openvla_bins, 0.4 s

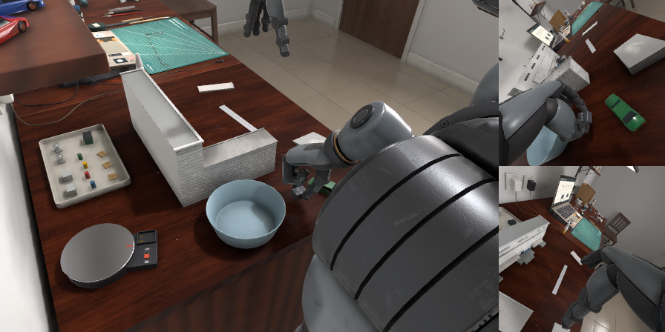R 36 -255 715, -2 75 66, -52 -57 64, 96, tips 17 -13 122, 29 106 124, 6 107 125, -18 107 121. L 104 47 715, -11 80 58, 75 45 -48, 5, tips 14 -32 122, 25 -63 124, 6 -44 67, -13 -41 59. Camera 540, 2 -75 -66

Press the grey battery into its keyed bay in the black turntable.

128 128 128 128 128 128 255 128 128 128 128 128 128 128 128 128 128 128 128 128 121 122 128 128 128 0 128 128 128 128 129 128 128 127 125 128 127 127
